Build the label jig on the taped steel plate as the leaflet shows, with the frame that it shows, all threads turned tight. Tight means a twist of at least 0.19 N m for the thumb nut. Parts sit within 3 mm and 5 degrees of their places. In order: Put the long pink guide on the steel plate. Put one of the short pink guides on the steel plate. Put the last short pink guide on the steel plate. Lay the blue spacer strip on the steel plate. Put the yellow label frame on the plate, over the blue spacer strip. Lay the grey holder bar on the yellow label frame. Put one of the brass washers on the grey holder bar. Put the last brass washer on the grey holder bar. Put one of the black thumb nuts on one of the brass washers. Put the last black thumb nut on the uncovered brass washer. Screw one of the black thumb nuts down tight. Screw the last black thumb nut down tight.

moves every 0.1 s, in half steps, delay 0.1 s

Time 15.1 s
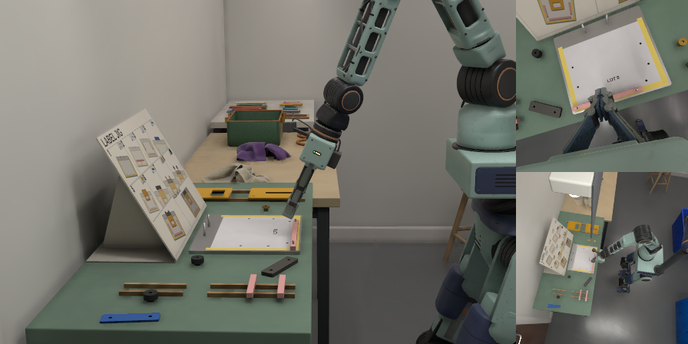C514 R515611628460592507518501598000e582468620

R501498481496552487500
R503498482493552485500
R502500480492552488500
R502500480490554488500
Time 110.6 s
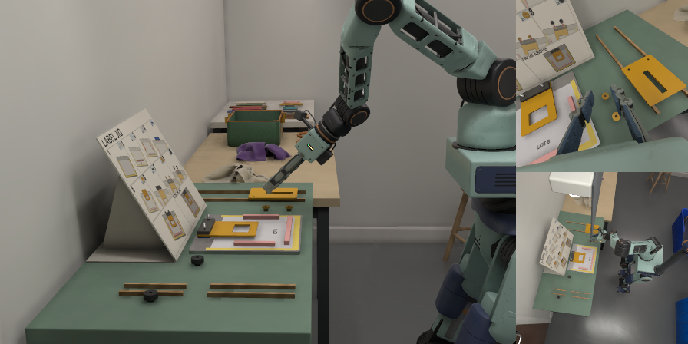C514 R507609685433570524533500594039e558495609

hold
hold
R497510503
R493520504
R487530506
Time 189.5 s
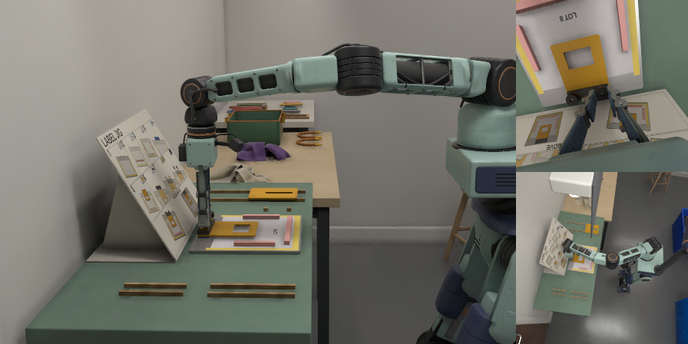C514 R466614634500600501497501400025e547532601

R499500498498454501510
R499500498500408500509
R498500501500390500500
R498500501500388500500
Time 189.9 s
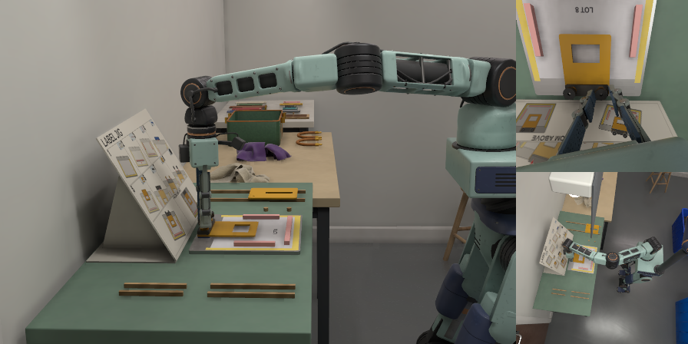C514 R466614633500600500529500404034e547531602

R501500502500392500500
R500500500500390500500
R501500502502390499500
R500500500502392499500
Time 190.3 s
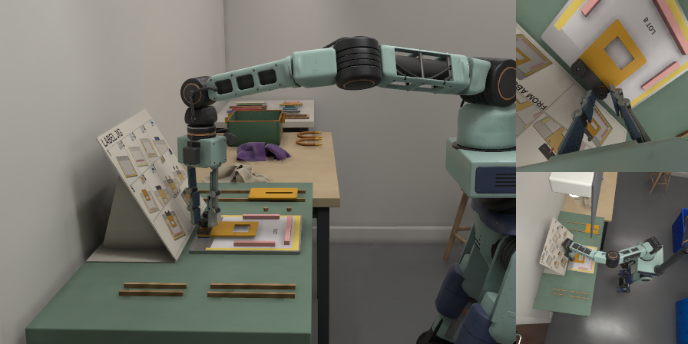C514 R466614633500600500590500457034e547528603

R500500500502392499500
R500500500500392500500
R500500500500392500500
R501500502500390500500
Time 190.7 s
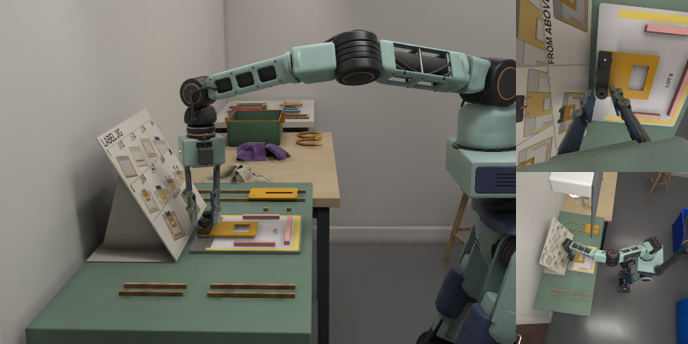C514 R466614633500600500593500537034e547525605

R500500500500390500500e501492504
R500498500501392502500
R500500500502392501500
R500500500502392499500
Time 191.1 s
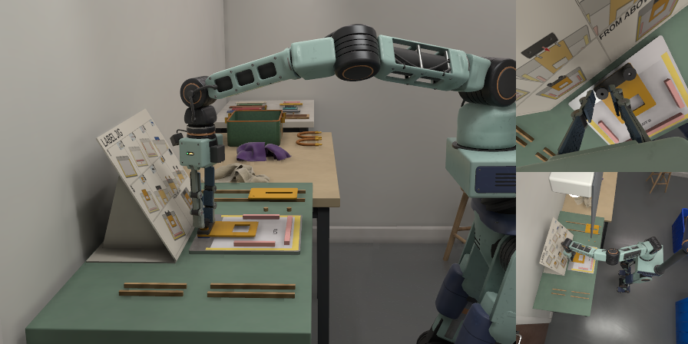C514 R466614633500600500536500593034e547523606

R498500501500390500500
R500500500500390500500
R502500501502390499500
R500498500502392499500
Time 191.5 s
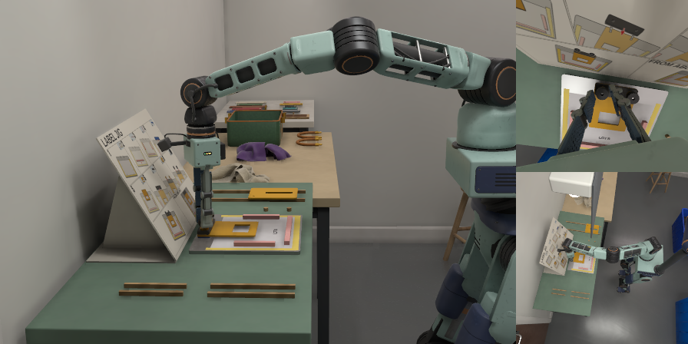C514 R466614634500600500456500590034e546520608

R500498500500392500500
R500500500500392500500
R500500500500390500500
R500500500500390500500
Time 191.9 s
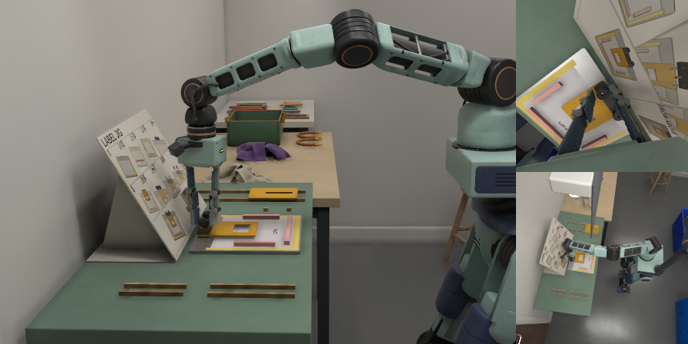C514 R466614634500600500404500530034e546516611

R498500501500390500500
R500500500500400500466
R500500500500452500500
R500500500500510500500
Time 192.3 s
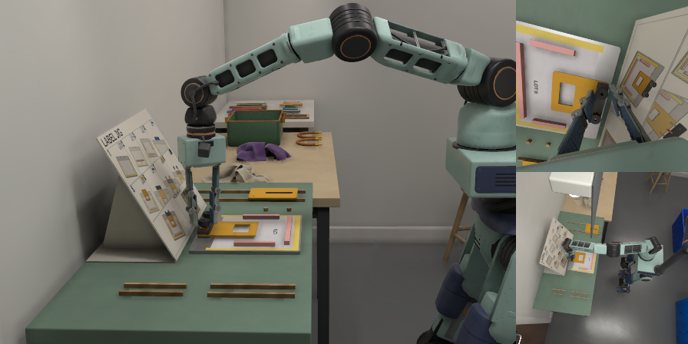C514 R466614633500600500412500452032e546513615

R500500500500560500500
R500500500500592500500
R500500500500606500500
R500500500500608500500
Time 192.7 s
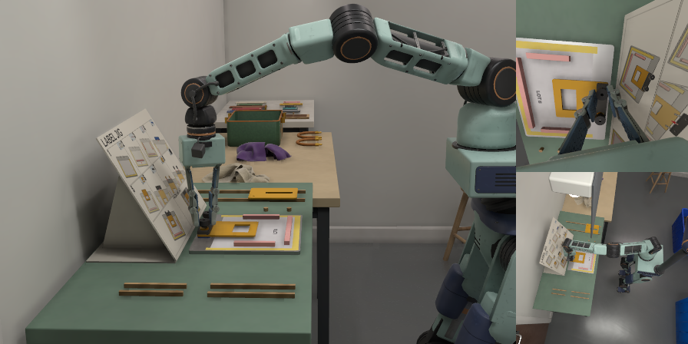C514 R466614633500600500401500485024e546514613

R500500500500606500500
R500500500500606500500
R502500499500606500500
R502500499500606500500
